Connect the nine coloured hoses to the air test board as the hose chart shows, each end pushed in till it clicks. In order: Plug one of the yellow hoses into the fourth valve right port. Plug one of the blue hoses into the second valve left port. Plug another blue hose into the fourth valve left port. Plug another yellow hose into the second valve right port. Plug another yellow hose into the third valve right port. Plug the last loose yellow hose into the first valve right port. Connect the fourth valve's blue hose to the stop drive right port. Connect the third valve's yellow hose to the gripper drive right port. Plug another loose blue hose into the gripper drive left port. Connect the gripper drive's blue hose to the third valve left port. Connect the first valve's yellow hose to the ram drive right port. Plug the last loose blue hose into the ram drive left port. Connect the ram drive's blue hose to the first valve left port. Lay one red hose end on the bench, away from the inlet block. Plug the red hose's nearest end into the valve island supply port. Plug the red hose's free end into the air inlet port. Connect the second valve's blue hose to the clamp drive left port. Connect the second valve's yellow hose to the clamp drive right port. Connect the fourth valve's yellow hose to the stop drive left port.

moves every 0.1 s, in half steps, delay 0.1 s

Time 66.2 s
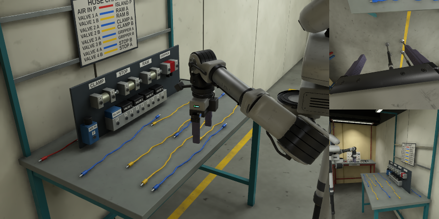C524 R523628490501600500541499591110e571596417

hold
R500494500
R500482500e500482500
R500466500e500464500
R500452500e500454500
R500448500e500454502
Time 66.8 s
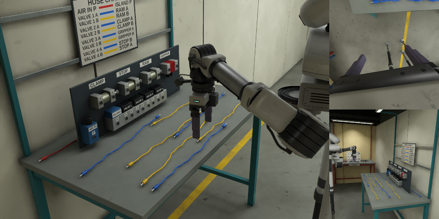C524 R523621490501600500541499591110e571589418

R500452500e500456502
R500458500e500460500
R500462500e500462500
R500470500e500464498
R500484500e500474498
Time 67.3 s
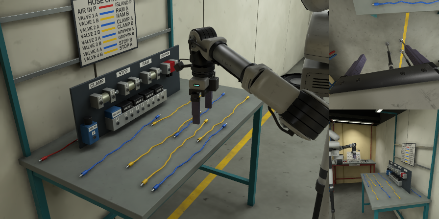C524 R523610490501600500541499591110e571579418

hold
hold
hold
hold
hold
B500497499
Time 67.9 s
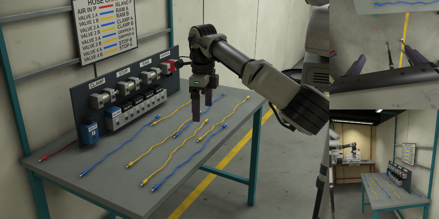C524 R523609490501600500541499591110e572577418

B501493497
B503487495
B504481492
B505475490
B505470488
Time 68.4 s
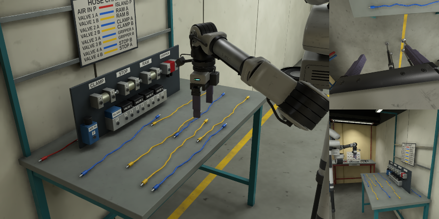C524 R525609500501600501543499590110e572577427

B506466487
B506463485
B507460484
B507458484
B507457483
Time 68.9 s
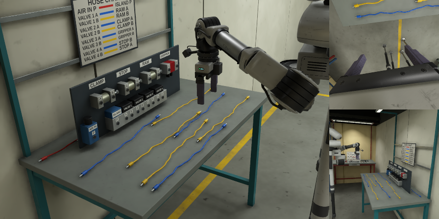C524 R532609527501600500548499588110e575577451

B507457483
B508457483
B507459484
B507461484
B506464486
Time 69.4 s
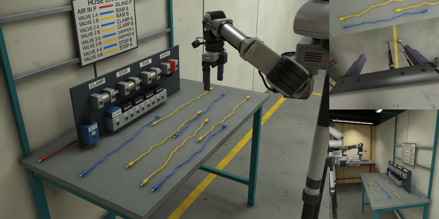C524 R541609556501600500553499585110e580577478

B506468487
B505473489
B504477491
B503483493
B502488495
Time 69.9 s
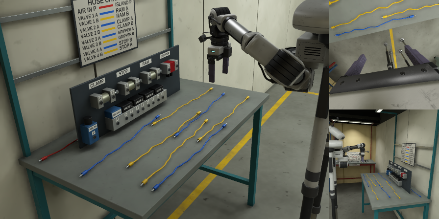C524 R548609574501600500556500583110e583577494

hold
hold
hold
hold
hold
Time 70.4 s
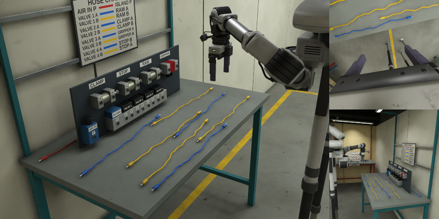C524 R549609575501600500557499582110e584577495

hold
R500500500
R501502506502498499500
R500504516507494497500
R498504524513488497500
R498504533518484494500
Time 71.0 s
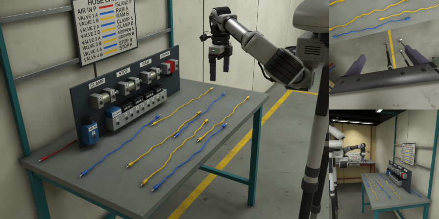C524 R549610578502600504554496584110e583578496

R498504543520478492500e496504499
R498504553525474489500e495502503
R500502562528470486500e491506502
R498498569533464481500e487512503
R496492577537458476500e485514503
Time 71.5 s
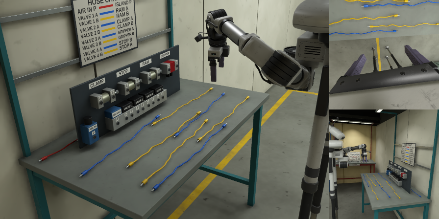C524 R548611591508596526532473591110e581580496

R495486583538454470500e483518502
R490478586541450465500e482518506
R485470589543446459500e483520504
R479462590544444451500e483520504
R471454588545442441500
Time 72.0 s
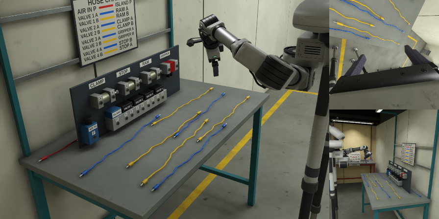C524 R546605613515576563478441578110e576584498

R460446583547438433500
R447440576547436425500
R435438567548438419500
R427438557550440411500
R433436548549446405500
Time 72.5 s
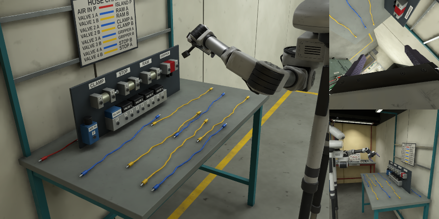C524 R532591633507535594411459522110e570589500

R452432540549456398500e482522508
R468432531548466394500e482526508
R472436522548474390500
R469446517549478386500
R465462510547478386500
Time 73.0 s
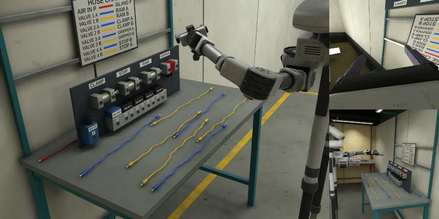C524 R521574642486495599414551491110e566594503

R460478505547480386500
R457494498547482386500e483524510
R454510495547484388500e485516511
R457524492545482389500
R463540491544482391500e485518511
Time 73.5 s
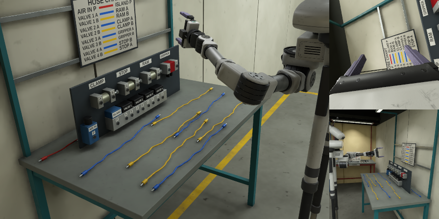C524 R509572642456484588501598519110e562598505

R468554488544480393500e485520511
R472560487541476397500e484514517
R478554489535472403500e478512522
R486546489524470415500e475506527
R488550483513470427500e475508529
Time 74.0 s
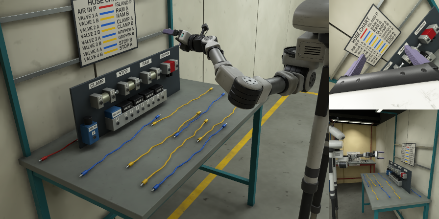C524 R502586639432507573567548557110e557603510

R485566470503468435500e483504519
R483576457495466441500e489502512
R489578450492466447500e491502512
R497574450489468452500e492502508
R505568452488472456500e492506508
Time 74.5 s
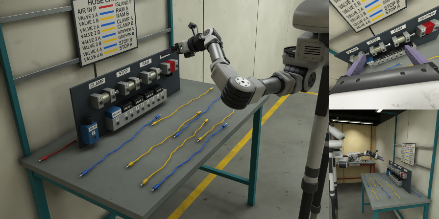C524 R499604629428547552562510578110e554604514

R512558458489476460500e494502509
R517550461489480467500e496498507
R518542465488482471500e494502507
R518534469489484475500e494502507
R516528475491488479500e497500503
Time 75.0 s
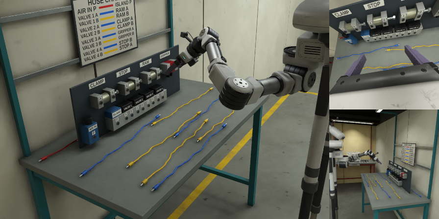C524 R503617619439572533547500588110e552606515

R513520480493492484500e497502505
R511512486495494488500
R506506491
R503504497499498498500
hold
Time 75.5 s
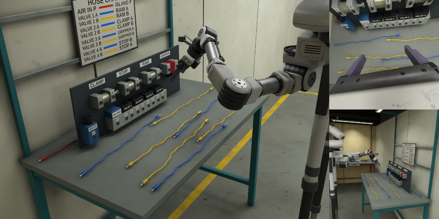C524 R506621615445580525542500591110e552606515

hold
R495516503500496500460
R490534508500488500460
R485550513499478498460
R480558516499468498460
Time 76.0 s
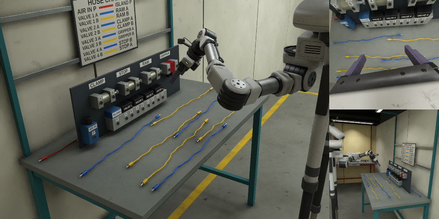C524 R505626616444580522536500593100e550607518

R475562517499464498460e473502543
R475560519499462498460
R473558518501462496462
R475558519501462496500
R475560519501462496500
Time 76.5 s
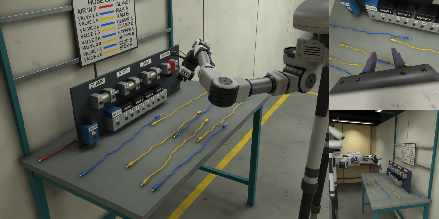C524 R498642620443582502503500600028e542610532

R475560521501462496500e478520560
R473560520501462496500e479518561
R473558520500464498500
R475558521500464498500
R473558520501462496500
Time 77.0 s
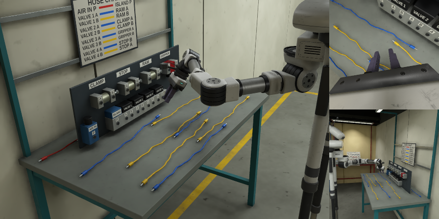C524 R491658626448584483469500595026e537617548

R473558520501462496500
R473558520500464498500e494526562
R475558521502464499500e496524563
R474556523502462499500e499524566
R475558521503464497500
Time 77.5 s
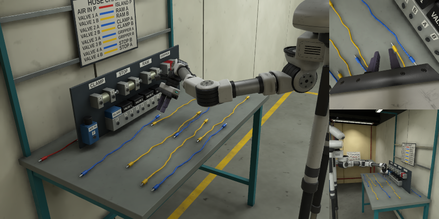C524 R484673631459585468438500579026e536624565

R475554521502466499500
R479544518502474499500
R484530515502486500500
R490516506502494500500
hold
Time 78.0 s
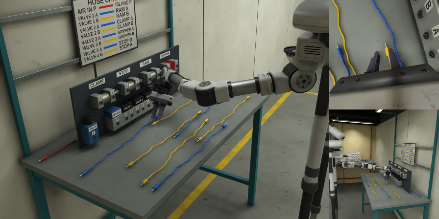C524 R479685635469587461422500562026e537630577

hold
hold
hold
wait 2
R496502499
R492506498500498500500
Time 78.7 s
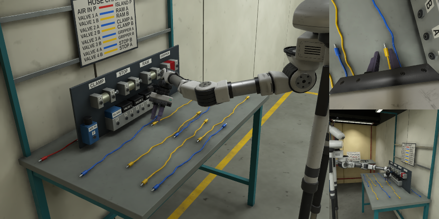C524 R478685635469587461421500562026e537630577

R490508498500496500500
R490506500
R494508501500498500500
R498510501500498500500
R500512502500496500500
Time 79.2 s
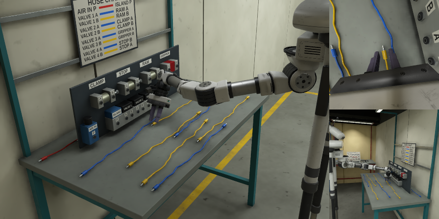C524 R476687635470587460420500560026e537630579

R498512501
R500512502500498500500
R500512502
R501512502
R500500500
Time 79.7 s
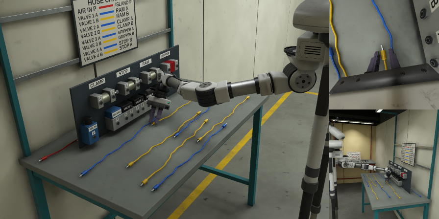C524 R476689635470586459419500558026e538631581

hold
hold
R500500498
hold
hold
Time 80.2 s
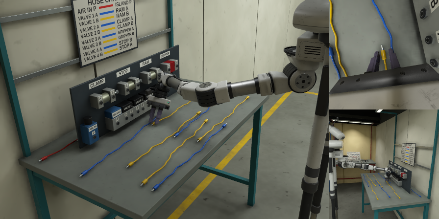C524 R476689635471587460419500558026e538631580

R498502500
R498502500500498500474
hold
hold
hold
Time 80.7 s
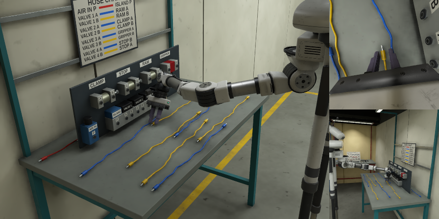C524 R476689635471587459418500558022e538631581

hold
hold
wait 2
R500494500
R502488499
R515488489
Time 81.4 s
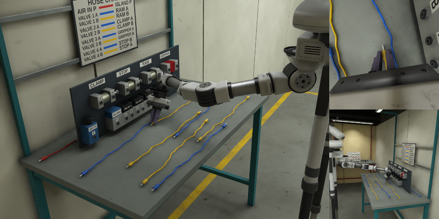C524 R476688635471587459418500558012e538631580

R525496481
R520506486
R508512494498500500510
R502508500498500500507
hold
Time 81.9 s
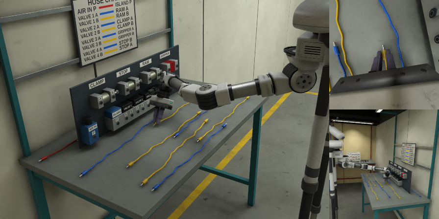C524 R480689633471586459418500558012e538633576

hold
hold
hold
R498504500
R500516500
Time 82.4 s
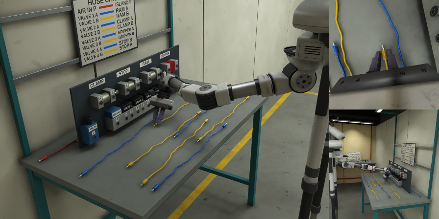C524 R480689633471586459418500558019e538633576

R500528500
R500522500
R500522500500500498481
hold
hold
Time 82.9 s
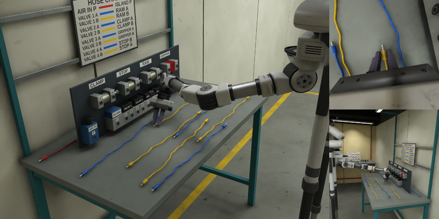C524 R479690633471586458418500558019e538634577

hold
hold
hold
hold
hold
R500510500
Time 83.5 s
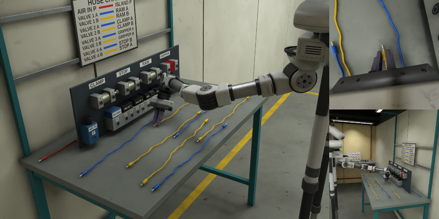C524 R480690633471586458418500558012e538634577

R500500498502502499510e496492491
R500498498502502500507
hold
hold
hold
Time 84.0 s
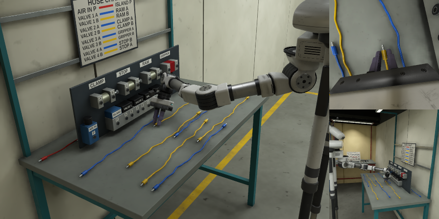C524 R480690632470586459419500558019e537633575

hold
R500500502
R504500507
R508500510
R506502508
R501504502
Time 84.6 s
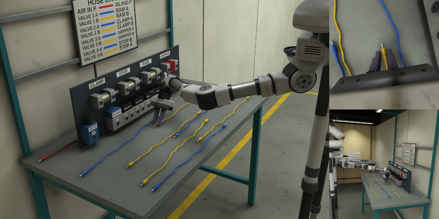C524 R481690634470586459419500558019e538633576

R500504500
hold
R500504500500498500481
hold
hold
hold
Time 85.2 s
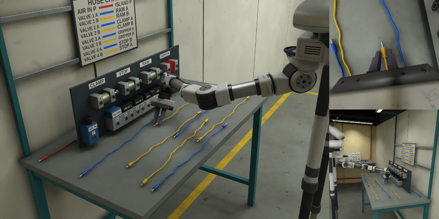C524 R481690634471586459418500558019e538633577

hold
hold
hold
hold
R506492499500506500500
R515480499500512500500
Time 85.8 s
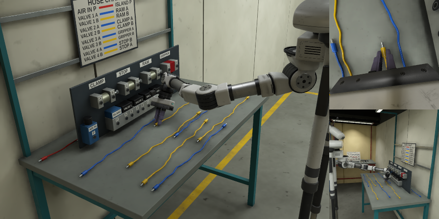C524 R481690634470586459419500559012e538633576

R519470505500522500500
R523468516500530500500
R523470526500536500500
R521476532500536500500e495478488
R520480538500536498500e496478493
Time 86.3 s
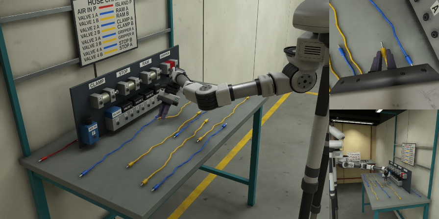C524 R487682639460586469438500578013e536630570

R517482541500538498500
R517484543500538500500
R517486543500538500500
R514488544500536500500
R514488544500536500500
